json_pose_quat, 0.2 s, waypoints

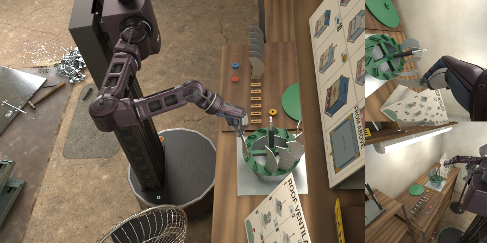R 384 -489 275, 17 -50 -85, 98 15 10, 0, tips 13 33 105, 14 43 105, 5 37 55, -8 35 48, -18 34 44. Base. Camera 379 -1284 1356, -13 62 -77, 98 -2 -18
{"arm": {"position": [0.384, -0.489, 0.275], "rotation": [0.236, 0.639, 0.719, -0.136], "gripper": 0.000, "thumb": [0.013, 0.033, 0.105], "index": [0.014, 0.043, 0.105], "middle": [0.005, 0.037, 0.055], "ring": [-0.008, 0.035, 0.048], "little": [-0.018, 0.034, 0.044]}, "base": [0.000, 0.000, 0.000]}

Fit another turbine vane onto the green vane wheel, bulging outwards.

{"arm": {"position": [0.400, -0.515, 0.251], "rotation": [0.234, 0.677, 0.682, -0.149], "thumb": [0.015, 0.044, 0.102], "index": [0.015, 0.037, 0.103], "ring": [-0.008, 0.036, 0.048], "little": [-0.017, 0.034, 0.045]}}
